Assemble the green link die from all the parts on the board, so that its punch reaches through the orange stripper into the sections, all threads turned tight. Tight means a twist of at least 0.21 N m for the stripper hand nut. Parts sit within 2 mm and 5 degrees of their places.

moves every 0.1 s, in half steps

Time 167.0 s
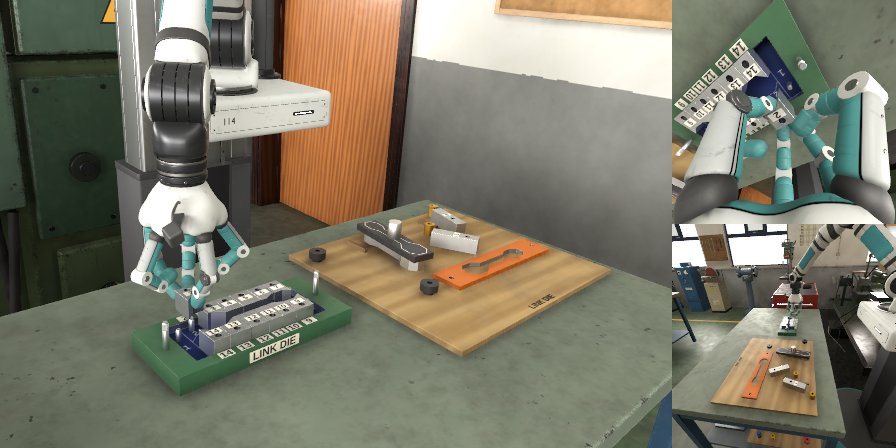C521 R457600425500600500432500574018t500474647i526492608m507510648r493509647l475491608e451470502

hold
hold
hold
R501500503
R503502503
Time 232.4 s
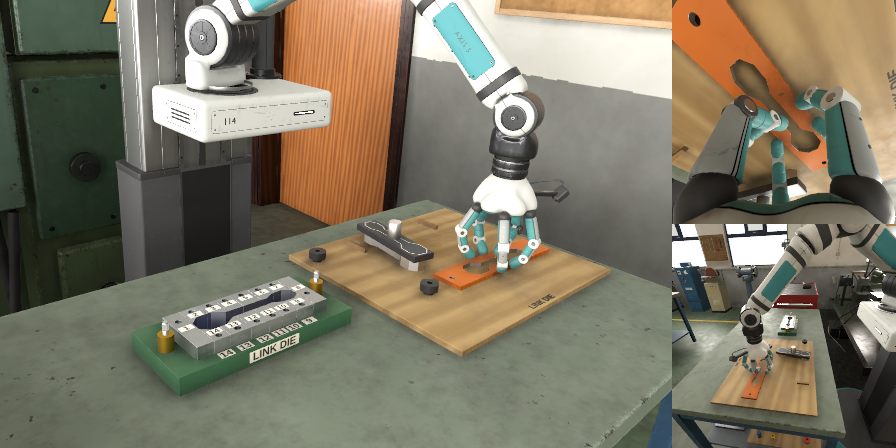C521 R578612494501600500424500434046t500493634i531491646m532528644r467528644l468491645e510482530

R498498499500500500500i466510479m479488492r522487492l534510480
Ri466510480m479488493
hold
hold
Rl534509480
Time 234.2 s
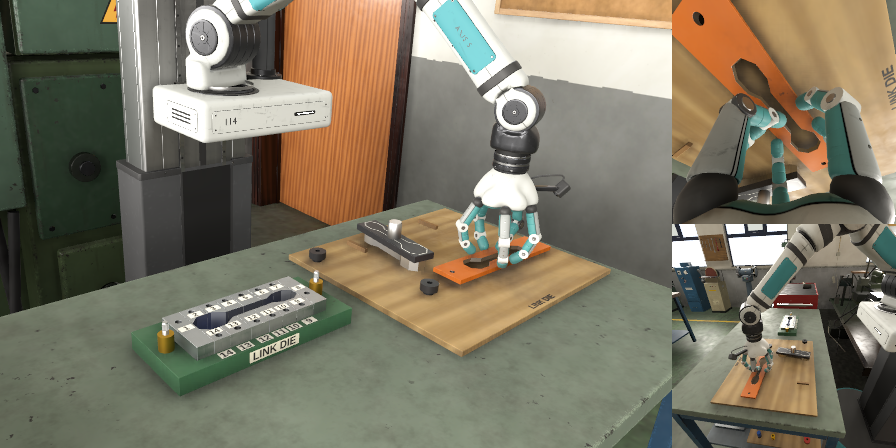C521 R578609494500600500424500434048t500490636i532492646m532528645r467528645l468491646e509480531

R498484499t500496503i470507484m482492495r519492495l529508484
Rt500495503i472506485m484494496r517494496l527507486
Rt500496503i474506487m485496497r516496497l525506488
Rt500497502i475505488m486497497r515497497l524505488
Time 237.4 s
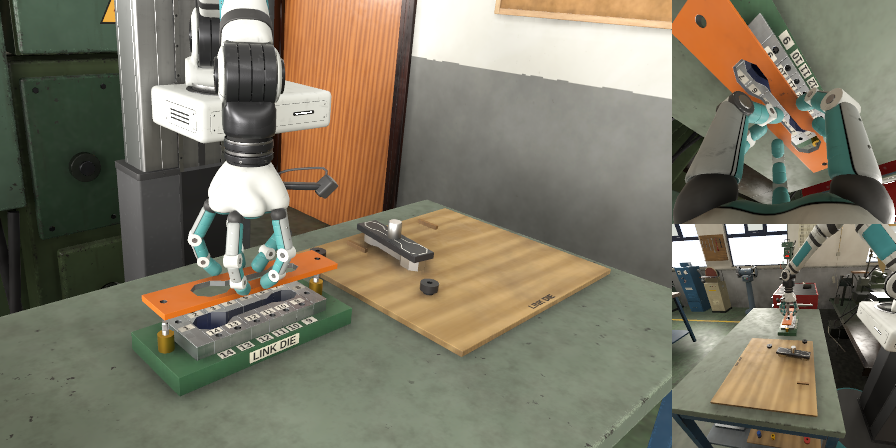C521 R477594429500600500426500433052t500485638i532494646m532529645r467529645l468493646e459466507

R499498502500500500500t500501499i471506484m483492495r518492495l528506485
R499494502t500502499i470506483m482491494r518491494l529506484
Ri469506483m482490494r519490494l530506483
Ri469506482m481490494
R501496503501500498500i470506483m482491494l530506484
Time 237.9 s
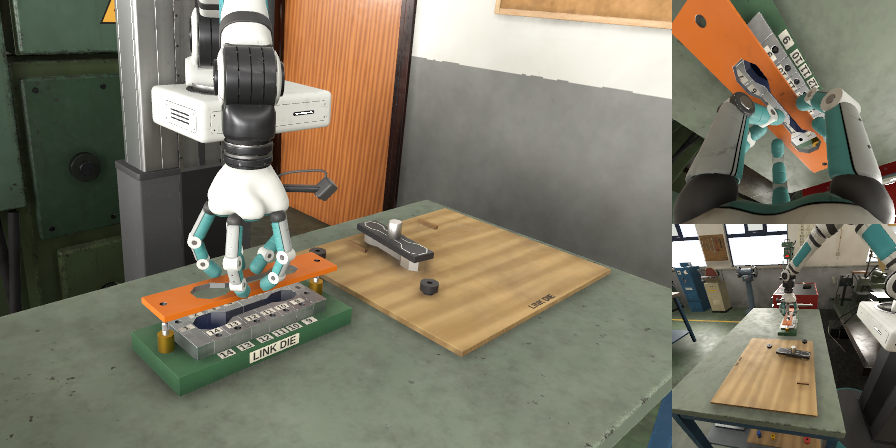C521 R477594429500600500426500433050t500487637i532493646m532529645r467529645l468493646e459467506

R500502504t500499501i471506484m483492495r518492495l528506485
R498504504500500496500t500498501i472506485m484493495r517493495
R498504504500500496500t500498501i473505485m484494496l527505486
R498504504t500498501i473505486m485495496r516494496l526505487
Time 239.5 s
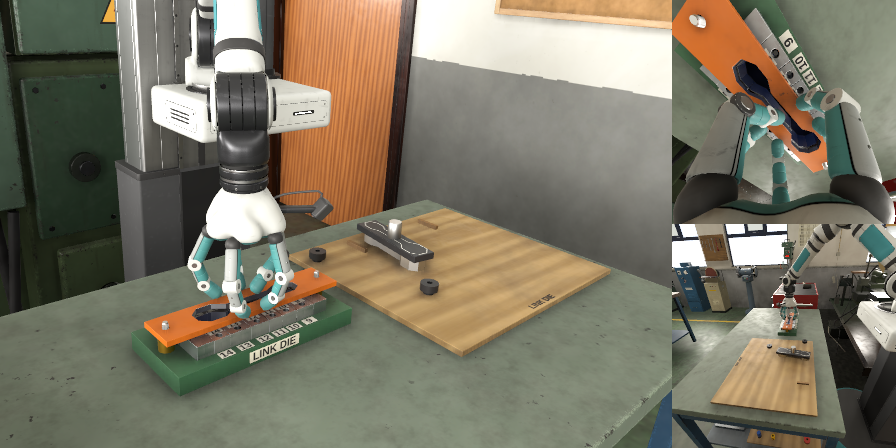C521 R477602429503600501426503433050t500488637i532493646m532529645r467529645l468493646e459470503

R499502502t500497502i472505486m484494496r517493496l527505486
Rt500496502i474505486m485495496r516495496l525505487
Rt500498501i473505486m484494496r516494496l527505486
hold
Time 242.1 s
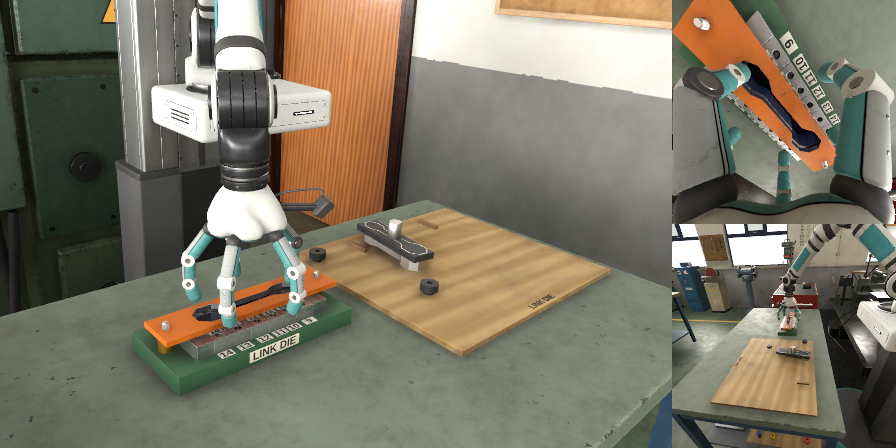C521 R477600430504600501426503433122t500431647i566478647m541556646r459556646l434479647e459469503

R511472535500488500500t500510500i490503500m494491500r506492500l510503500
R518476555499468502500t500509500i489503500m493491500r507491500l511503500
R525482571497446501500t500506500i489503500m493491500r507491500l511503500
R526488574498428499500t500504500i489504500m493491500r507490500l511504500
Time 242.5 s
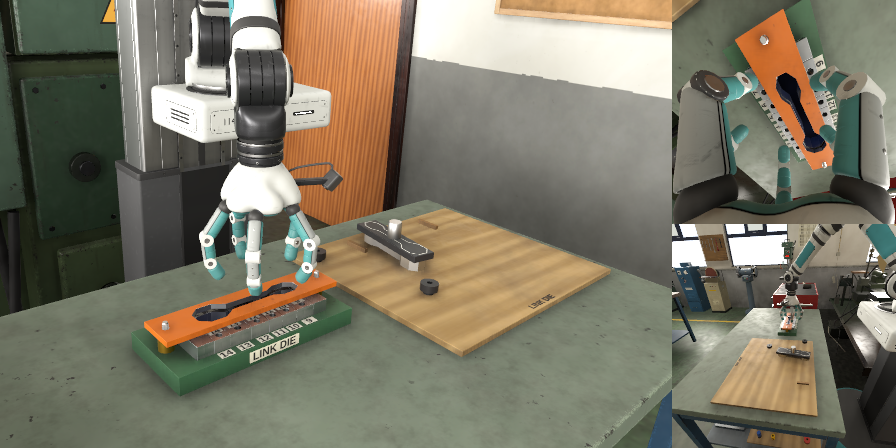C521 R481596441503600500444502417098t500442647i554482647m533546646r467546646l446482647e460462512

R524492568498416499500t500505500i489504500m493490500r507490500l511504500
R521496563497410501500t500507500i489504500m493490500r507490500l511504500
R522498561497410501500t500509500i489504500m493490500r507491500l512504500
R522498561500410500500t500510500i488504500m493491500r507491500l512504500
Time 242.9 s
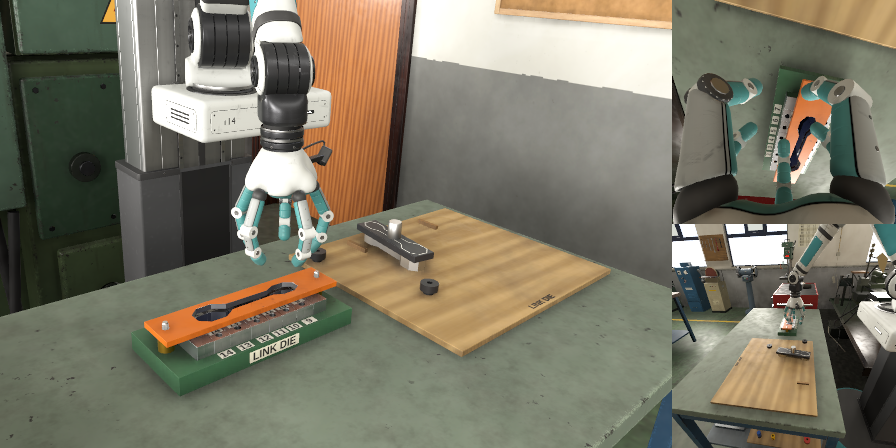C521 R487595455502600500508500400075t500449647i541487647m525535646r475535646l459487647e462457520

R521498559500410500500t500511500i488504500m493491500r507491500l512504500
R521500559499410502500t500511500i488504500m493491500r507490500l511503500
R521500559499410502500t500511500i495502500m497496500r503496500l505502500
R519502558500410500500t500511500i495501500m497496500r503496500l504501500
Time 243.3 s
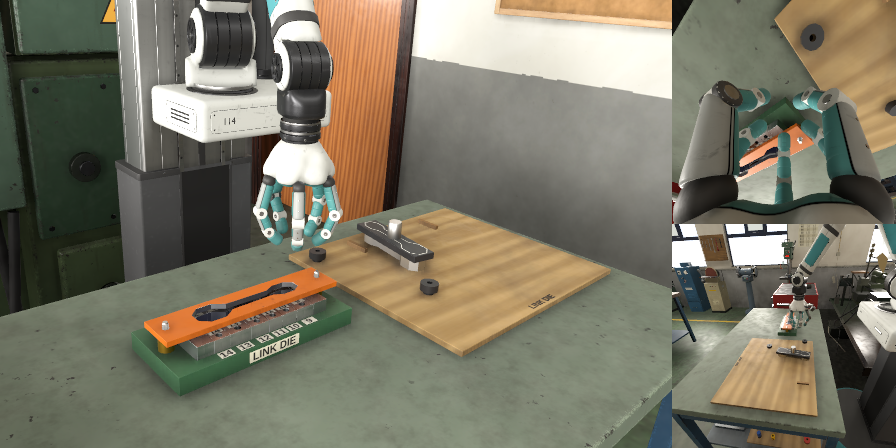C521 R492595468501600500570500428050t500463647i529491647m518525647r482525647l471491647e464454527

R519504560500410500500t500503499i494502498m497496498r503496498l506502498
R523510566500412500500t500511495i480506491m488483491r512483491l520506491
R523516570500418500500t500502500i499500500m500499500r500499500l501500500
R520526560500440500500t500502501i505498502
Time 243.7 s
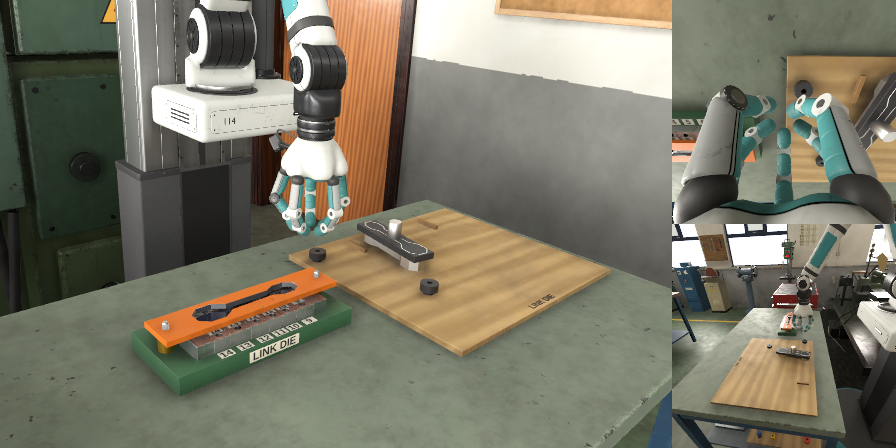C521 R497598482500600500599500487027t500473644i517494642m511515642r489515642l483494642e466452532

R517532548500466500500t500498502i508497504m505506504r495506504l492498504
R507530529500486500500t500508497i489504495m493490495r507491495l511504495
R502522512500496500500t500501501i502500501m501502501r499502501l498499501
R497512501i504499501
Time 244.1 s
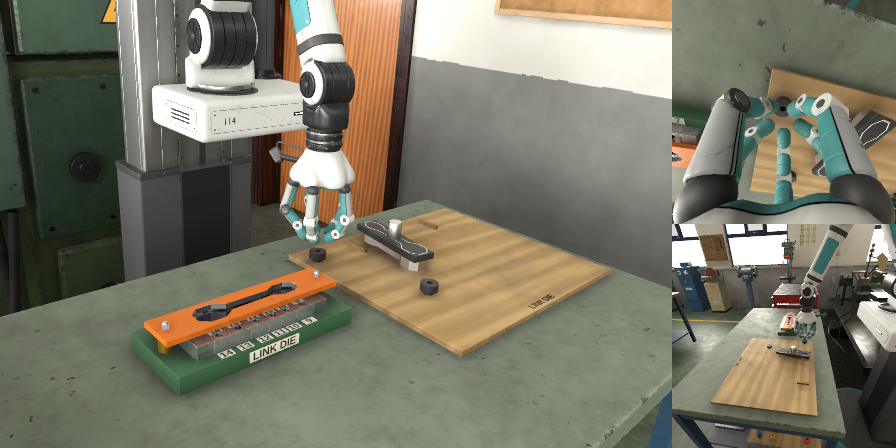C521 R499604489500600500600500503026t500476645i518494644m512516643r488516643l482494644e470453531

R498502499501500498500m505507503l492497503
Rt500499500
hold
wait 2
R496498500
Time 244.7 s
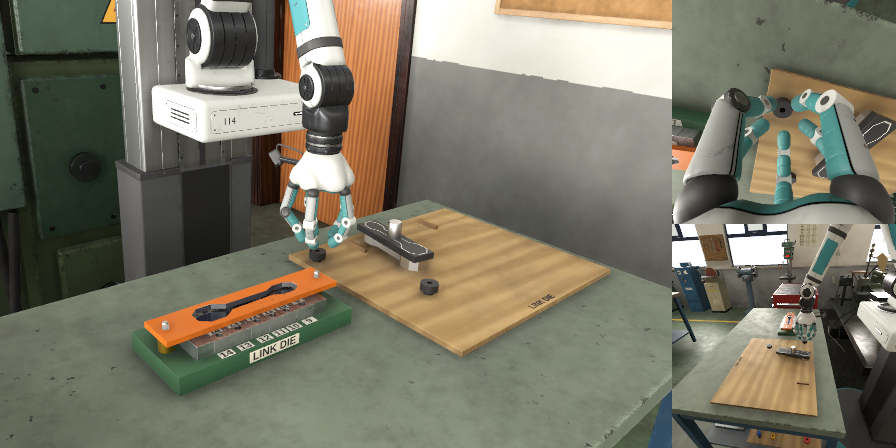C521 R500604489500600500600500503039t500472646i526492646m516522646r484522647l474491647e470454531

hold
hold
R498500499
hold
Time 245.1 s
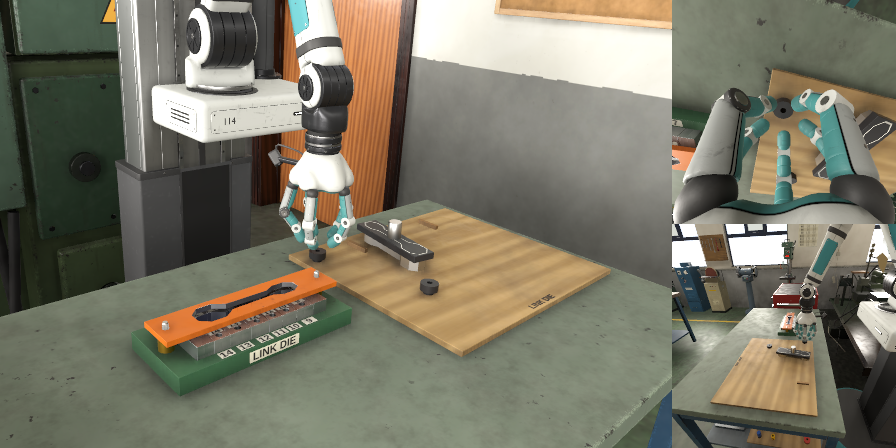C521 R499605489500600500600500503039t500472646i526492646m516523646r484522647l474491647e470454530

hold
R497506501
R496516500
R496522498
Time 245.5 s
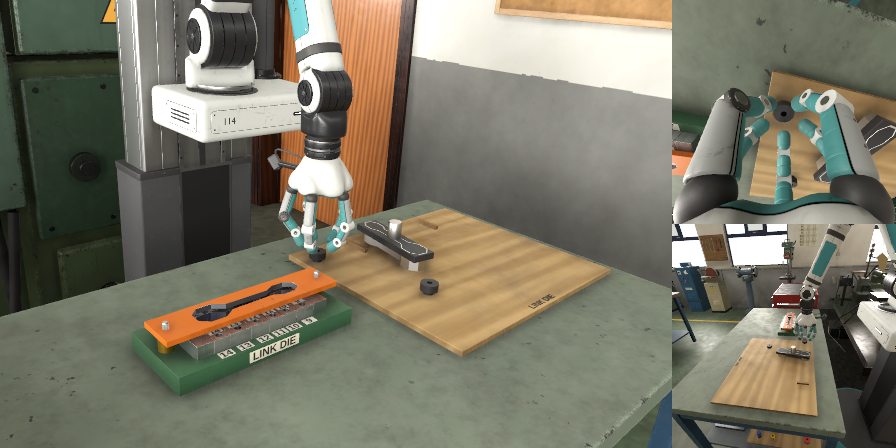C521 R499607489500600500600500503039t500472646i526492646m516523646r484522647l474491647e471455529

R498524499
R497522501
R497516501
R497508501
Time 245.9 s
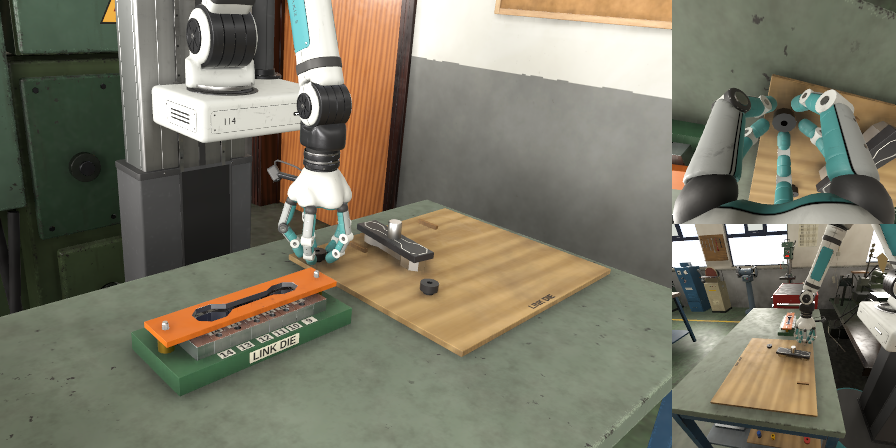C521 R499612489500600500600500503039t500472646i526492646m516523646r484522647l474491647e473457525

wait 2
Rt500501500i499500500m499499500r501498500l502501500
Rt500504500i496501500m497496500r503496500l505502500
hold
Rt500504500i496501500m497496500r503496500l505502500
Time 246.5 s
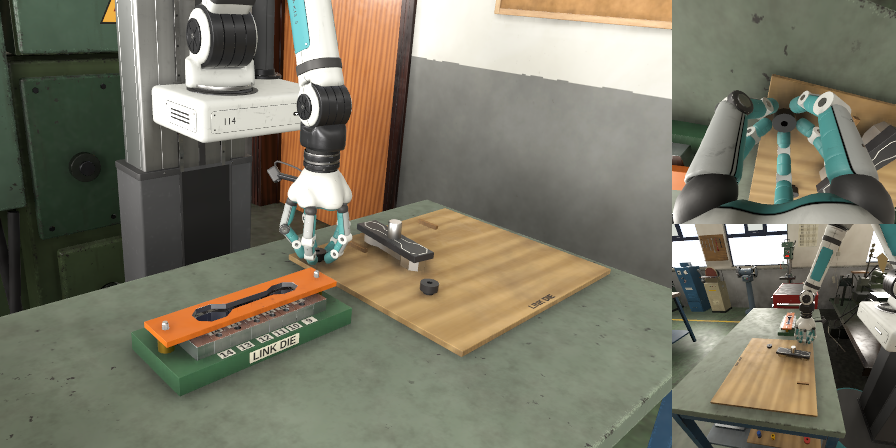C521 R499612489500600500600500503032t500476646i523492646m514519647r486519647l478493647e473458525

Rt500504500i495502500m497496500r503496500l505502500
Rt500504500m497496500
Rt500501500i498501499m499498499r502498499l503501499
Rt500503498i495502497m496495496r504494496l507502496
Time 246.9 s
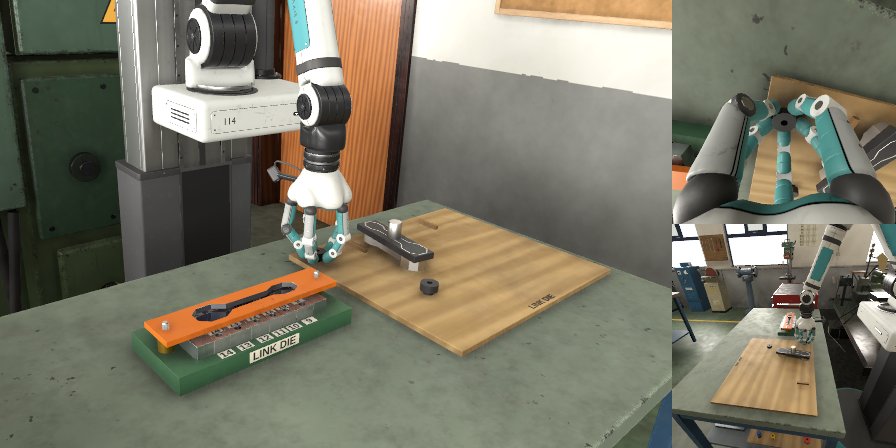C521 R499612489500600500600500503027t500478647i520493646m513517647r488517647l481494647e473457525

Rt500507496i491503494m493491493r507490493l511504493
Rt500508495i489503494m493490493l512504493
Rt500507496i490503495m493491495l511504494
hold
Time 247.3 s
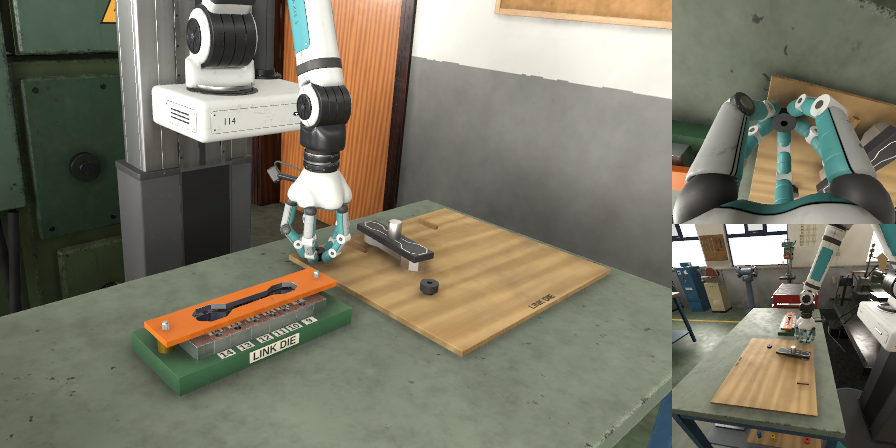C521 R499612489500600500600500503024t500479645i519494645m512516646r489516646l482494646e473458525

Rt500505497i493502496m495493496r504493496l508504495
hold
Rt500505498l508504496
hold
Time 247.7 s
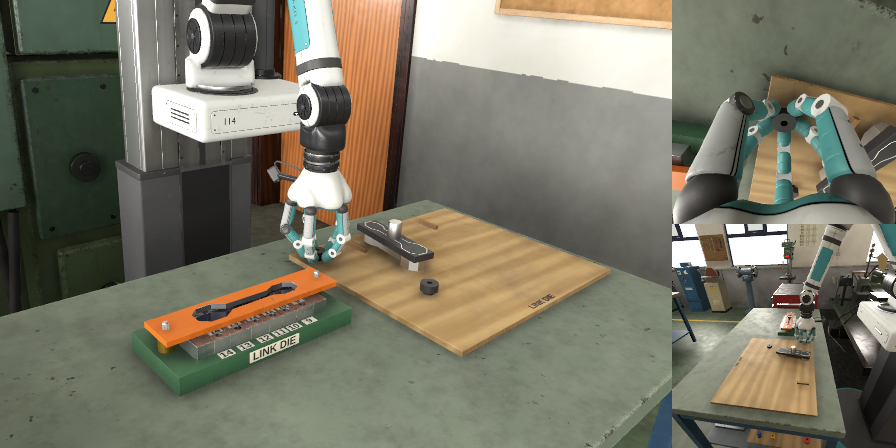C521 R499612489500600500600500503024t500479645i519493645m512516646r489516646l482494646e473458525

R498488499
R498476499
R495458496
R491440490500498500500
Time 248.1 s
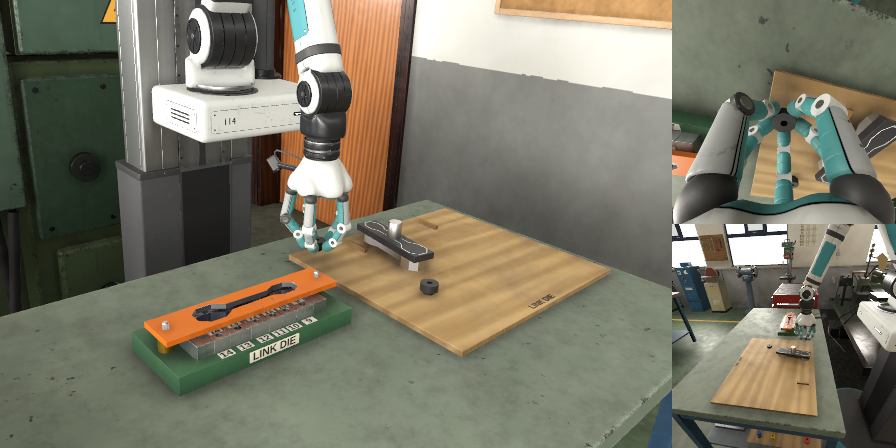C521 R499605488500600500600500503024t500479646i519493645m512516646r489516646l482494646e471455529

R480428470500492500500t500507496i492503496m495492495r505492495l510504494
R469428448502484501500t500508496i490504495m494491494r506491494l512505493
R457440426502468501500t500509496i489504495m493490494r506489494l513505493
R448456411499454502500i488504494
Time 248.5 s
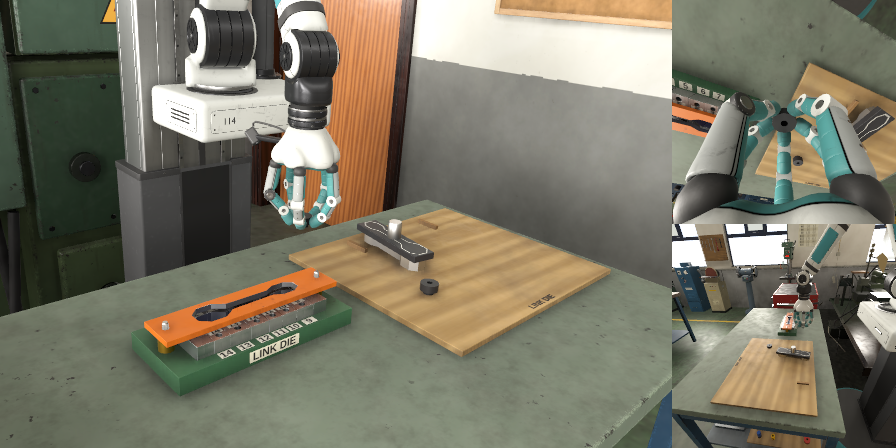C521 R491591475500600500598500522024t500479645i519494645m512516645r489515645l482494646e462451533

R442474405499446502500
R441486402500440500500m493489494
R442494400500436500500
R442496400498432499500
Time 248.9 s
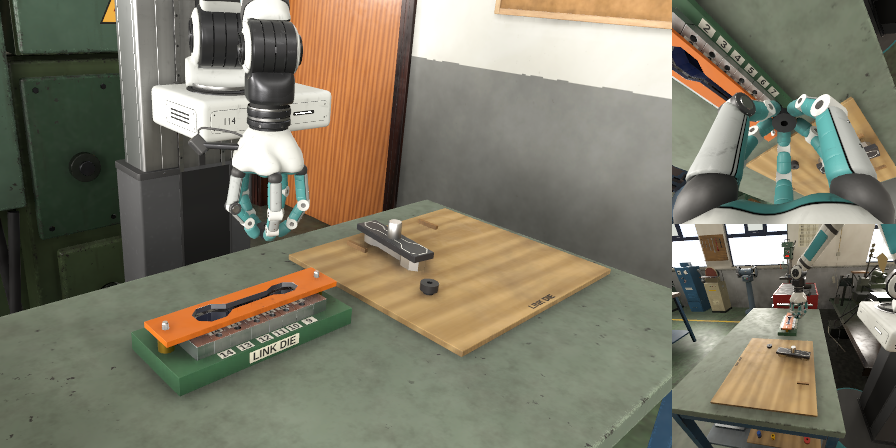C521 R479588452500600501577499563024t500479645i519494645m512516646r489515646l482494646e458454524

R441498402497432501500
R441500402497432501500
R443500403500432500500
R443502403500436500500
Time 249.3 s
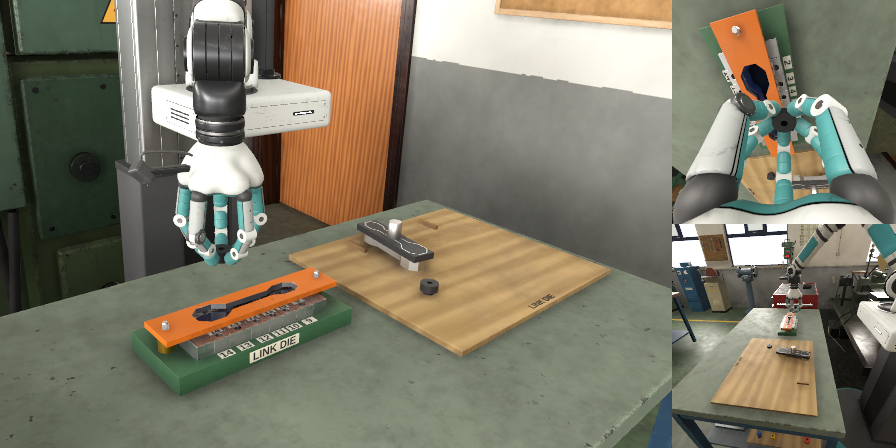C521 R466589430500600501536499593024t500479645i519494645m512516646r489515646l482494646e454462511

R444506405497450501500
R448512411497466501500
R458518429498482499500
R468522446
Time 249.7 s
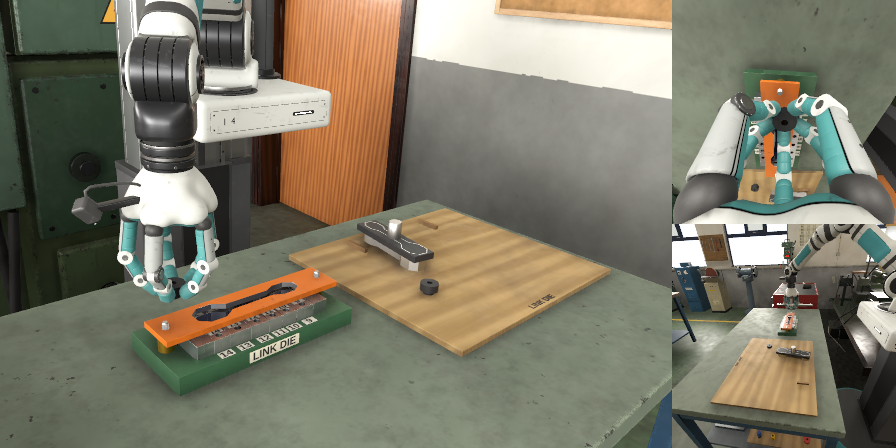C521 R456592412500600501515499599023t500480645i520494646m511517645r489515645l483493645e450473498

R482522471
R493518491497502501500t500509495i487503493m495487493r505491494l510506493
R500508500
hold
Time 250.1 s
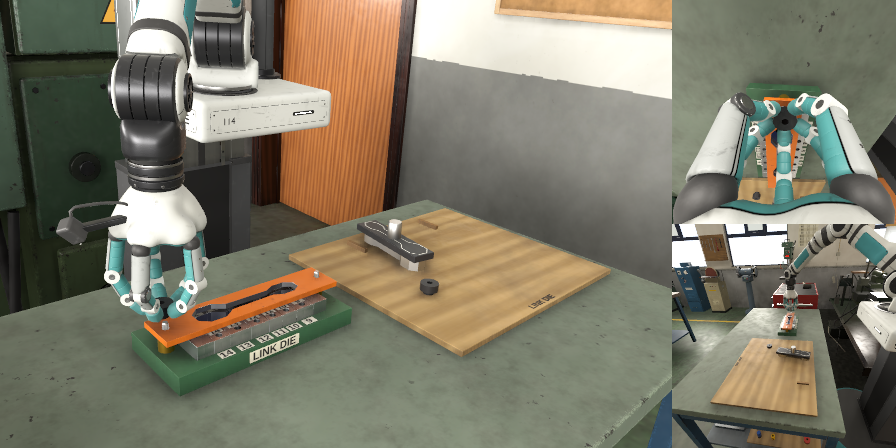C521 R454596409500600500515500599023t500480645i520493646m511517645r489515645l483494645e449478495

hold
Ri486504493m496487493r505491495l510506495
R499498502
hold
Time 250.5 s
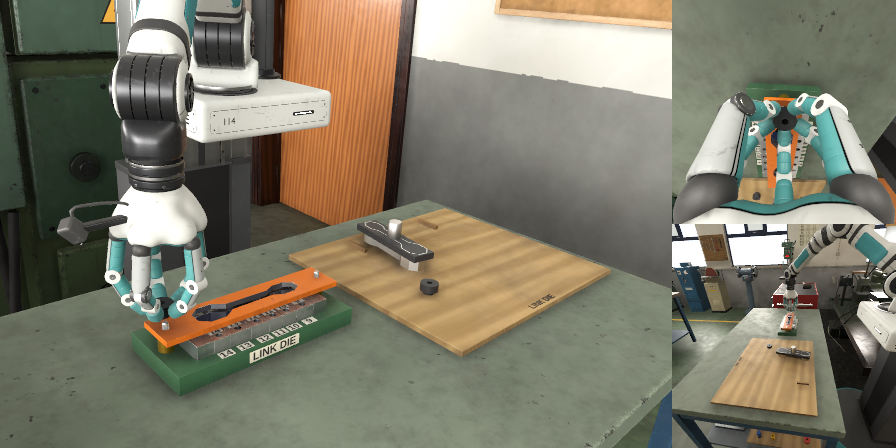C521 R454596409500600500515500599023t500480645i520493646m511516645r490515645l483494645e449478495

hold
R500496504
hold
Rm496486493
hold
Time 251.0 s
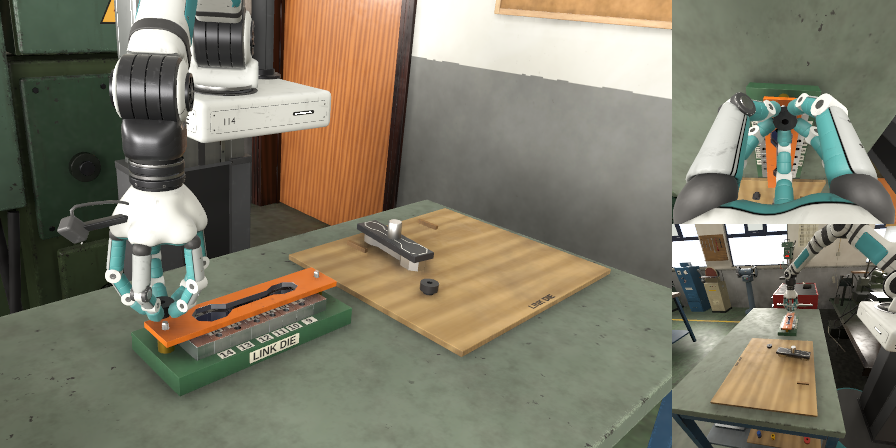C521 R454596409500600500516500599023t500480645i520493646m511516645r490515645l483494645e449478495

Ri486505492m497486493r504491496l510505495
R503500503501500503500
R506500502
R507502503501500503500
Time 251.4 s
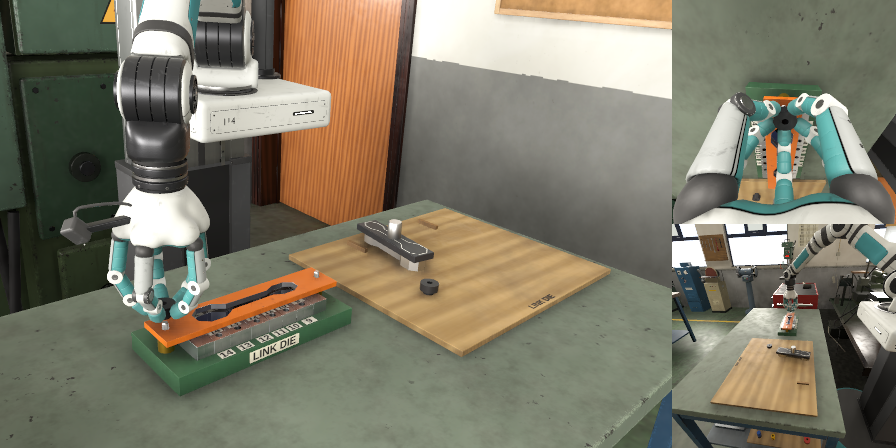C521 R455596409499600501516500599023t500480645i520493646m512516645r490515645l483494646e450478495

R503504503501500503500
R501506503
R499508502
R498508504
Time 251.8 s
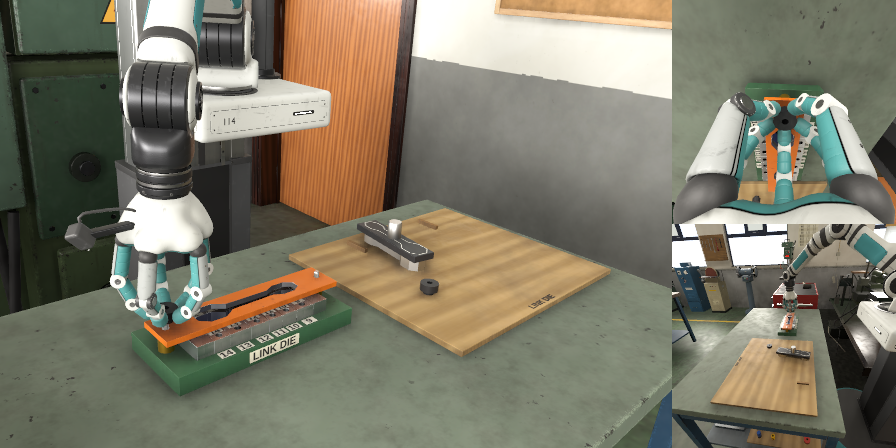C521 R455598409498600501516499599023t500480645i520493646m512516645r490515645l483494646e451479494

R498506504
R501502503
hold
Rt501509495m497485493r503492496l509505495
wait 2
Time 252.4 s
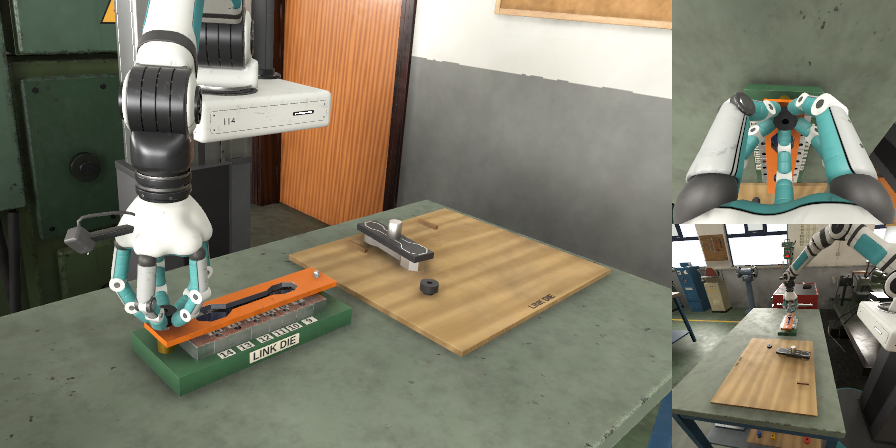C521 R455599409498600501516499599023t500480645i521493646m512516646r490515645l483494645e450480493

R500502504499546497500
R500502504497594497500
R500502504499608497500t501509495i486507492r501492496l508504495
R500502504498606499500
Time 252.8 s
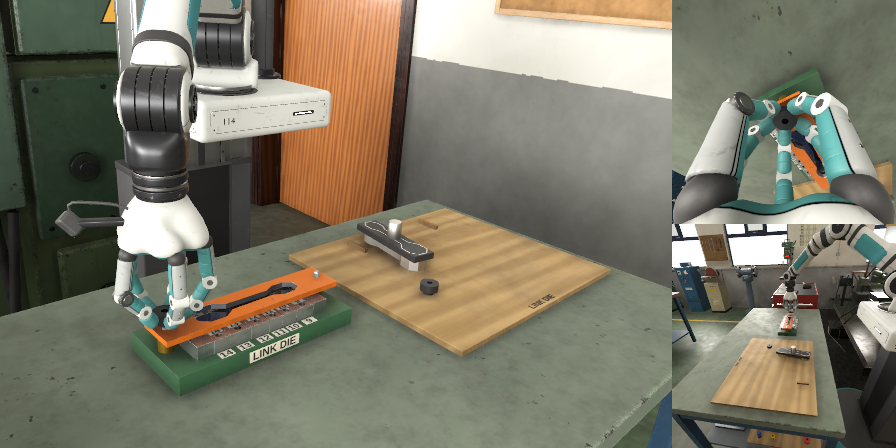C521 R455599409500600500572500569023t500479645i520492646m513515645r490515645l483494645e450479494

R500502504500604500500
R501502507500602500500
R501502507500602500500
R501502507500604500500
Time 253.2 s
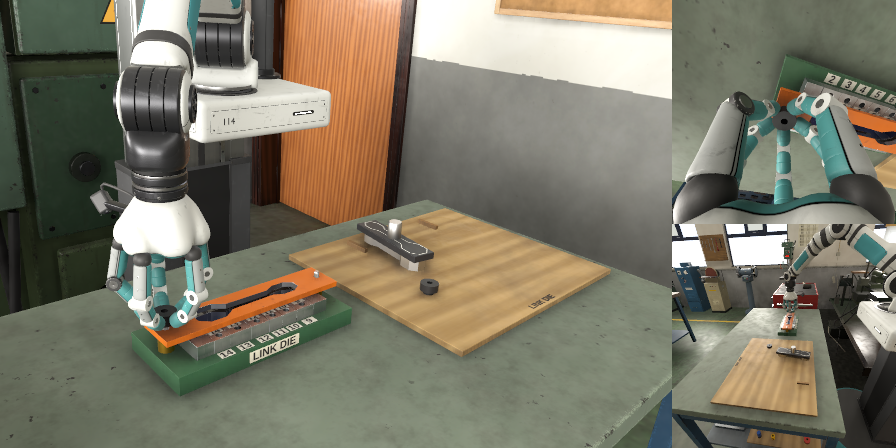C521 R455599409500600499600500499023t500479645i520492645m512515645r489514645l483493645e450479494

R501502507501604498500t501510495i485508492r502493497l509504496
R503502508501604498500
R503502508502604501500
R505502509502602501500
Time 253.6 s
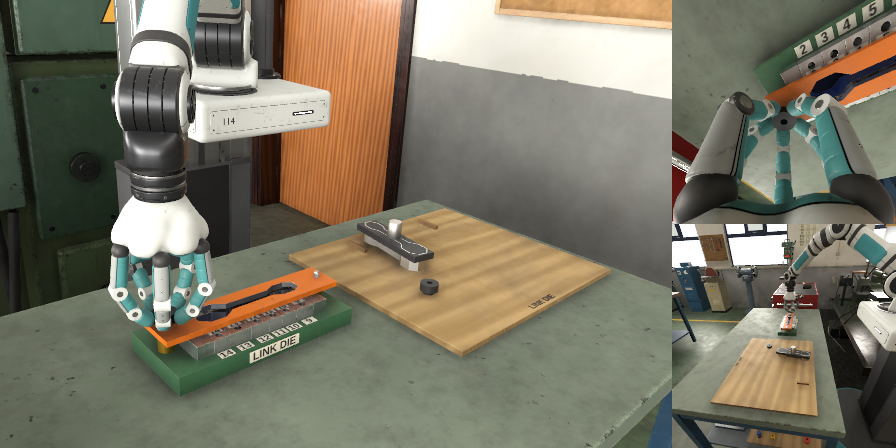C521 R454599409499600500570500429023t500479645i519493645m511515645r488514645l482493646e450479494

R505502509501602498500
R506502507501604498500
R506502507500604500500t501511495i486506492r504494497l510505495
R506502507500604500500
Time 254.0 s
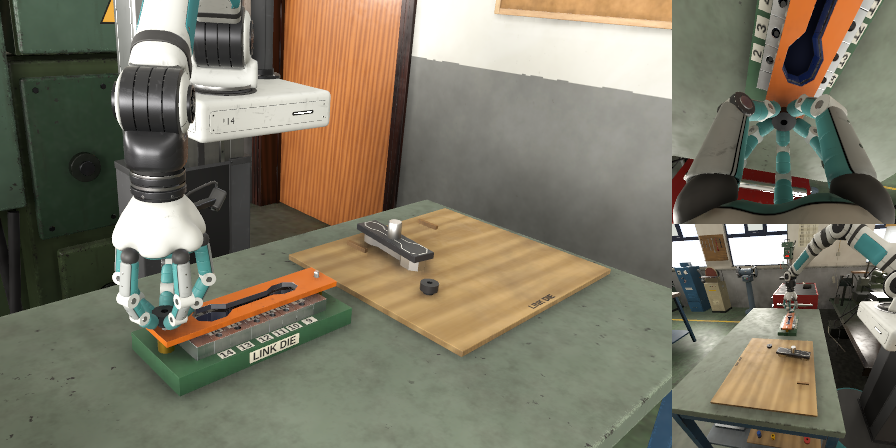C521 R454599409499600500500500400023t500479645i519494645m510516645r488515646l482493646e450479494

R506502507501604498500t501510496
R507502505501604498500
R507502505500602500500
R507502503500602500500t501509495r504492496
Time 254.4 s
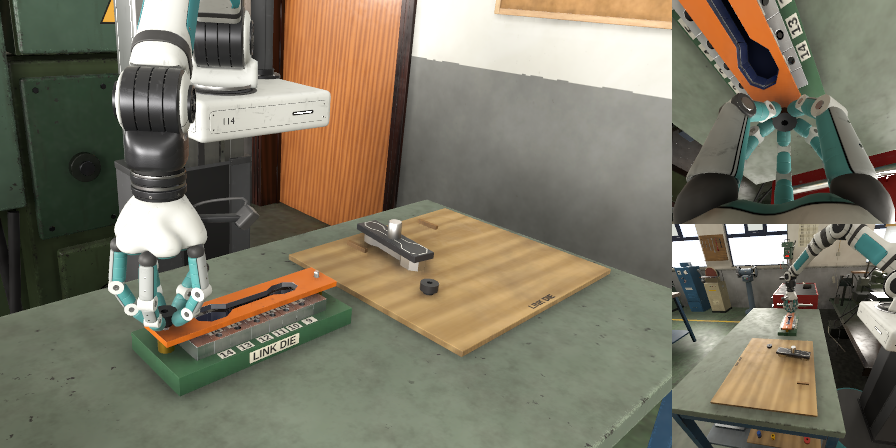C521 R454599409499600500430499429024t500480645i519494645m511517646r488516646l482495646e450479494

R507502503501604498500
R507502503499604497500
R506502502498602499500
R506502502500602500500t501509495i487504493m498484492
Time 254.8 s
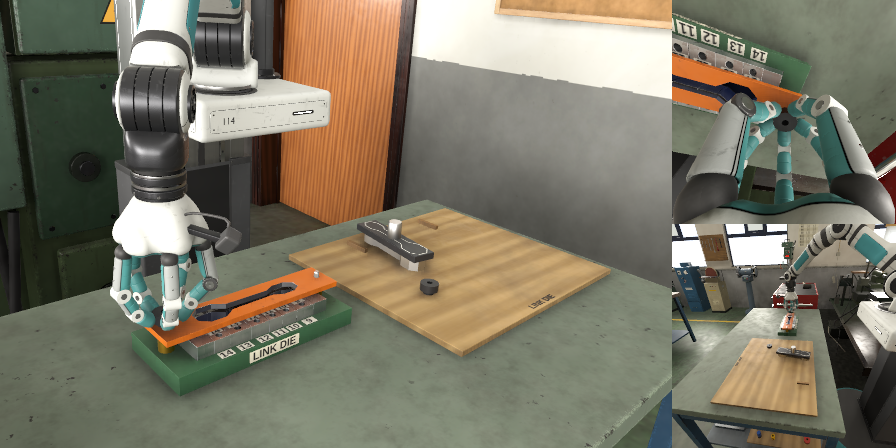C521 R454599410499600500400499498024t500481645i520494645m511517646r489516646l483495646e450479494

R506502502500604500500
R506502502498604499500
R504502502498604499500
R504502502500604500500
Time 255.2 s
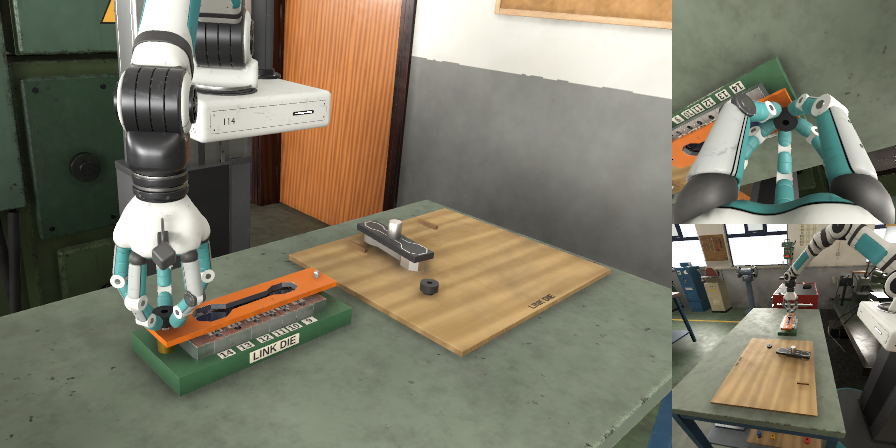C521 R455599410500600500428499570024t500481645i520494645m512517646r490516646l483495645e450479494

R504502502500602500500
R504502502498586499500
R503502503498548499500
hold
